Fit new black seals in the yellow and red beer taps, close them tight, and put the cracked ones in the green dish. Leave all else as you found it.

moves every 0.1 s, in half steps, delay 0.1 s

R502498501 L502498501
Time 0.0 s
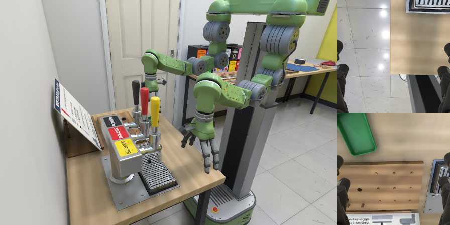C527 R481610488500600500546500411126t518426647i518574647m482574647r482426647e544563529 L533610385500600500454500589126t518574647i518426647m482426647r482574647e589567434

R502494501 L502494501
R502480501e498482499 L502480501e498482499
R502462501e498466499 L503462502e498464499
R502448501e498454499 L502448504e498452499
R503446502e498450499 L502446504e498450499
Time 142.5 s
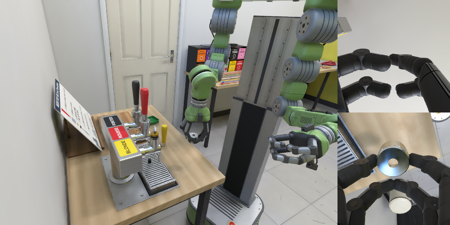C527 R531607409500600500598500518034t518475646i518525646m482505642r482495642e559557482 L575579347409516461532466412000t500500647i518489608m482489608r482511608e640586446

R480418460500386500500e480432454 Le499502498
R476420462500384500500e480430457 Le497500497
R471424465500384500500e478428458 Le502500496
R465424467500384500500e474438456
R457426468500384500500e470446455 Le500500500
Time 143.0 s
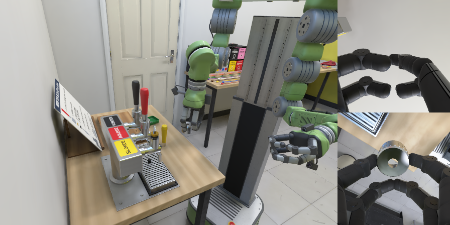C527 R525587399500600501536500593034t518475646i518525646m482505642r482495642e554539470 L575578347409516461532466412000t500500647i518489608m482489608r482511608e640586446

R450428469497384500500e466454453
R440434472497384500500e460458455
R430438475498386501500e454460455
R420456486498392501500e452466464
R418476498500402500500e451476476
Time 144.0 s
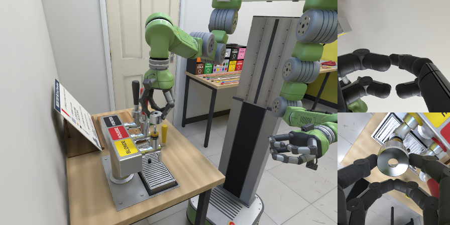C527 R494573393500600500405500532034t518475646i518525646m482505642r482495642e536524457 L575578347409516461532466412000t500500647i518489608m482489608r482511608e640586446

R498530504
R501524502
R503520503
R503516503
R501514504500498500500
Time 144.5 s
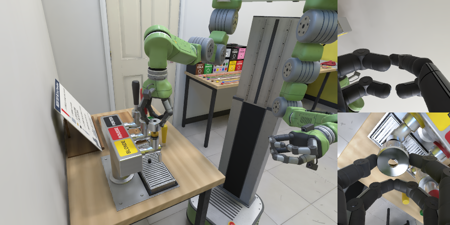C527 R494580393500600500404500530034t518475646i518525646m482505642r482495642e536529458 L575579347409516461532466412000t500500647i518489608m482489608r482511608e640587446

hold
hold
R501498502
hold
hold
R500502503
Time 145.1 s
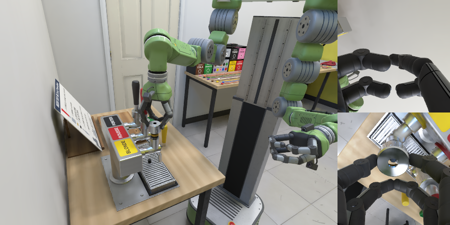C527 R494582393500600500404500529034t518475646i518525646m482505642r482495642e536530457 L575579347409516461532466412000t500500647i518489608m482489608r482511608e640587446

R500506503
R501510504
R503510503
R503510503
R501508502
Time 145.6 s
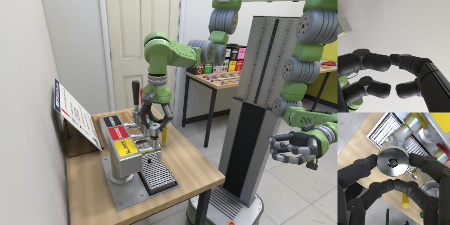C527 R494584393500600500404500529034t518475646i518525646m482505642r482495642e536531458 L575579347409516461532466412000t500500647i518489608m482489608r482511608e640587446

R500510503
R500510503
R501510504
R501508504
R501508502
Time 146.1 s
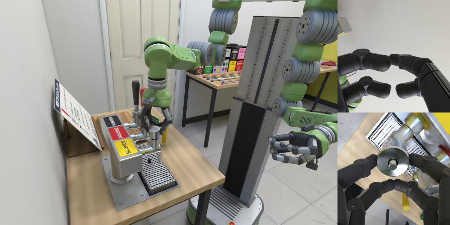C527 R494587393500600500404500529034t518475646i518525646m482505642r482495642e536533458 L575579347409516461532466412000t500500647i518489608m482489608r482511608e640587446

R501508502
R501508502
R501510504
hold
hold
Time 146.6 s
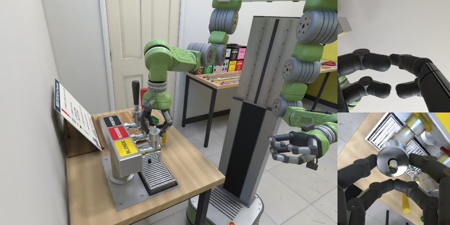C527 R494589393500600500404500529034t518475646i518525646m482505642r482495642e536534458 L575578347409516461532466412000t500500647i518489608m482489608r482511608e640587446

hold
R507506502502548499500t500530487i500458479m500474483r500527483
R513506497502596499500t500531486i500457477m500472481r500528481
R516504492500618500500
R513502487500620500500i500456477
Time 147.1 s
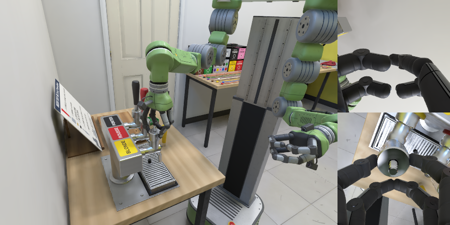C527 R495590393500600500424500565034t518475646i518525646m482505642r482495642e536536457 L575578347409516461532466412000t500500647i518489608m482489608r482511608e640587446

R510500484500620500500
R507500484500620500500
R503500482500622500500
R499502483500622500500
R494500484498620501500
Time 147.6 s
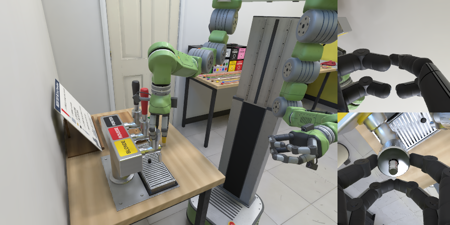C527 R497590388500600500521500598034t518475646i518525646m482505642r482495642e536540454 L575578347409516461532466412000t500500647i518489608m482489608r482511608e640587446

R491500486498620501500
R487500487500620500500
R487500490499620498500
R485500494498620501500
R483500498498620501500
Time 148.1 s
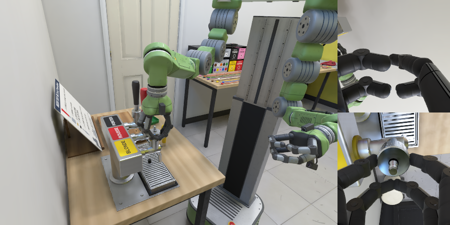C527 R494590385500600500596500529034t519475646i518525646m482505642r482495642e533541450 L575578347409516461532466412000t500500647i518489608m482489608r482511608e640587446

R483500501500620500500
R484500506500620500500
R485500510498620501500
R486500512498620501500
R490500516500620500500
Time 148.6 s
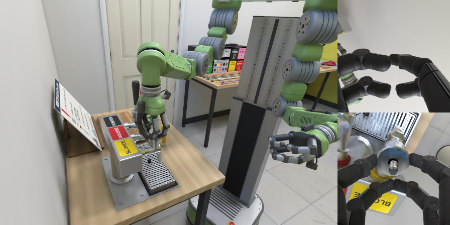C527 R489590386500600500572500431034t519475646i518525646m482505642r482495642e531542449 L575578347409516461532466412000t500500647i518489608m482489608r482511608e640587446

R493500516500620500500
R497500518500620500500
R501500520500620500500
R505502519500620500500
R508502519501620502500t500525491i500466485m500478487r500522487
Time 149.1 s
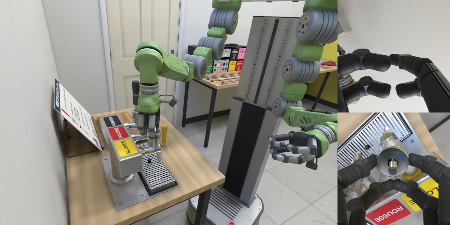C527 R488590390500600500475500403034t518474646i518524646m482505642r482495642e530546452 L575578347409516461532466412000t500500647i518489608m482489608r482511608e640587446

R511502517501620502500t500509498i500487497m500492497r500508497
R513502513500606500500t500499500i500500501m500501500r500499500
R505502503500528500500t500499500i500501500
R496502495500442500500t500499499i500502499m500501499r500499499
R491500489500394500500t500499500i500502500m500501500r500499500
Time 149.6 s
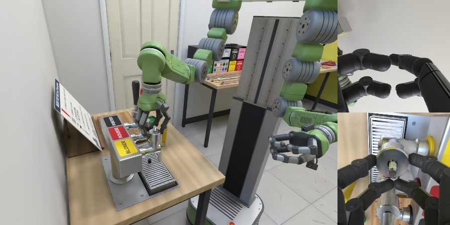C527 R489591392500600500428500431039t518471646i518527647m482507642r482493642e531550453 L575579347409516461532466412000t500500647i518489608m482489608r482511608e640587446

R490498488500384500500t500495500i500505500m500508501r500492501
R494496487500384500500t500493500m500517503r500483503
R498498486500384500500t500493500i500502500m500519503r500481503
R503498487498384501500t500498501m500515503r500485503
R505498488498386501500t500502501
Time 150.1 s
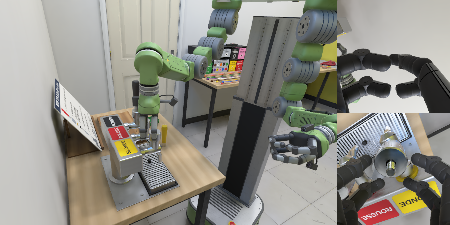C527 R488591388500600500512500401051t518464646i518531647m482524645r482476645e530545451 L575578347409516461532466412000t500500647i518489608m482489608r482511608e640587446

R510498487500386500500t500505500m500505501r500496501
R514498488500384500500t500505500
R516498492500384500500
R517498496500384500500r500499500
R518498500500386500500
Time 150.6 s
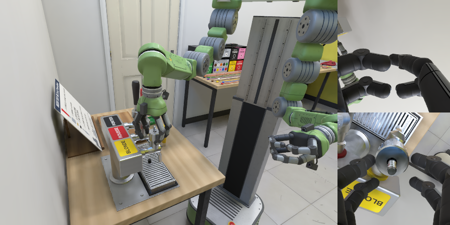C527 R491591384500600500591500459045t518469647i518530647m482530647r482470647e531542449 L575579347409516461532466412000t500500647i518489608m482489608r482511608e640587446

R518498503499384498500
R519500507499384498500
R518498509500384500500
R516500513500386500500
R513498515500386500500
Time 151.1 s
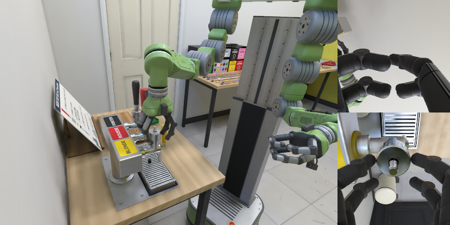C527 R495591385500600500582500557045t518470647i518530647m482530647r482470647e534542450 L575578347409516461532466412000t500500647i518489608m482489608r482511608e640587446

R511500519500384500500
R507498520500384500500
R504498520500384500500
R499498521500384500500
R497498521500384500500e502480514 Le500498497
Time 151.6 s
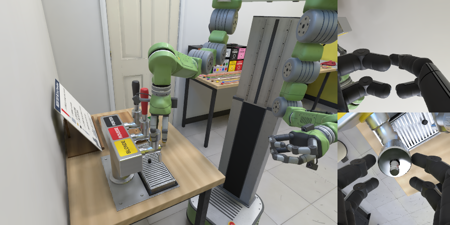C527 R497591389500600500494500600045t518470647i518530647m482530647r482470647e536541454 L575578347409516461532466412000t500500647i518489608m482489608r482511608e640587446

R493498519500384500500
R490498516500384500500
R487500516500386500500t500503500i500497500m500497500r500503500
R485498513500386500500t500509500i500491500m500491500r500508500
R485500510500392500500t500507500i500494500m500494500r500506500
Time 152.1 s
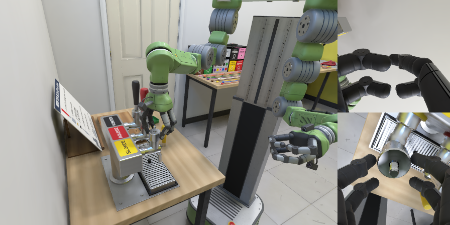C527 R494591393500600500412500547041t518471647i518529647m482529647r482471647e536537457 L575578347409516461532466412000t500500647i518489608m482489608r482511608e640586446

R490498506500430500500t500509497i500486496m500487496r500513496
R495498504500472500500t500521491i500470487m500473488r500527488
Rt500531485i500457477m500462479r500538479
R501498504500500500500m500472484r500528484
R501498504500508500500t500534484i500455476m500479488r500521488
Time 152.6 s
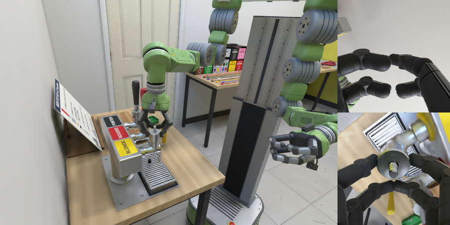C527 R493591393500600500400500507034t519475646i518525646m482505639r482495638e535534458 L575579347409516461532466412000t500500647i518489608m482489608r482511608e640586446

R507496502500546500500t500533485r500521489
R513496500500588500500
R516496497500612500500
R516498494498616501500
R514498491498616501500
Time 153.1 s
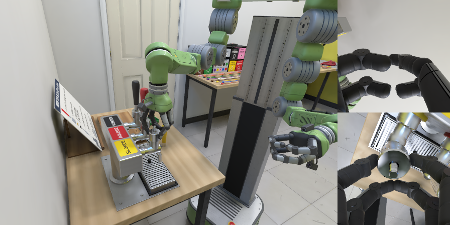C527 R495591392500600500422500563034t519476646i518525646m482505640r482495640e536536457 L575579347409516461532466412000t500500647i518489608m482489608r482511608e640586446

R511496488500616500500
R507496486500614500500
R506498485500614500500
R503496485498616501500
R498496486498616501500
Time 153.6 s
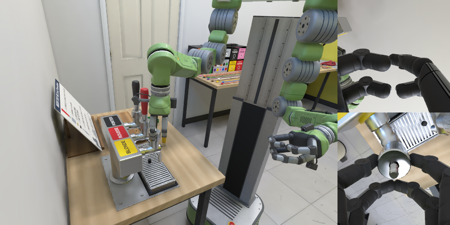C527 R496591388500600500524500597034t519476646i518526646m482505640r482495640e536541453 L575578347409516461532466412000t500500647i518489608m482489608r482511608e640586446

R494496487500616500500
R493496488500616500500
R489496491498616501500
R488496492498614501500
R486496496500614500500
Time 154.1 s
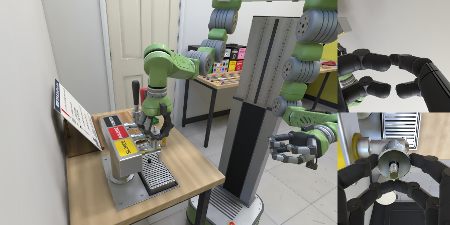C527 R494591385500600500592500540034t519476646i518526646m482505640r482495640e534542450 L575578347409516461532466412000t500500647i518489608m482489608r482511608e640586446

R485496497500616500500
R484496500498616501500
R485496504498616501500
R486496509498616501500
R488496510500616500500
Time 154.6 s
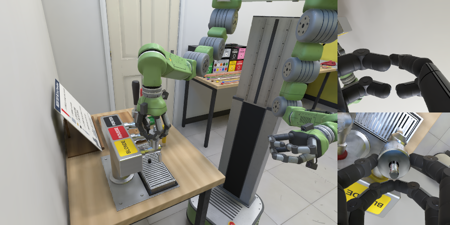C527 R490591386500600500582500442034t519476646i518525646m482505640r482495640e531543449 L575578347409516461532466412000t500500647i518489608m482489608r482511608e640586446

R490496513500614500500
R492496515500616500500
R496496517501616502500
R498496517501616502500i501455476m500478487r500521487
R501498517500616500500i501455476
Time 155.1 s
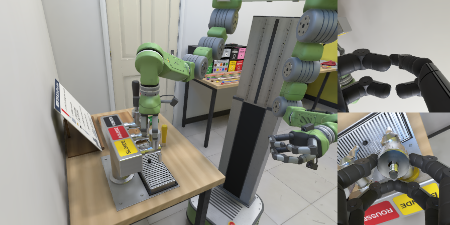C527 R488591389500600500493500400033t519475646i518525646m482505640r482495640e530546451 L575578347409516461532466412000t500500647i518489608m482489608r482511608e640586446

R504498517498616501500t499526490i501465484m500483491r500516491
R508496516500616500500t500509497i500487496m500494497r500506497
R510498512500602500500t500499500i500501500m500501500r500499500
R501498504500526500500i500501500
R493498498500440500500t500499500i500502500m500501500r500499500
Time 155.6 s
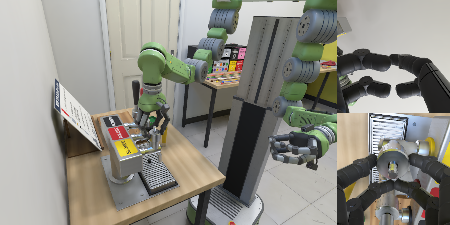C527 R490591392500600500416500446037t519473647i518526646m482507641r482494640e531551454 L575579347409516461532466412000t500500647i518489608m482489608r482511608e640586446

R489498493500394500500t500499500i500502500m500502500r500499500
R491498489500386500500t500496500i500505500m500508502r500492502
R494498487500384500500t500494500m500516504r500483504
R498498486500384500500t500496500i500502500m500517505r500482505
R503498485500384500500t500500499m500514504r500485504
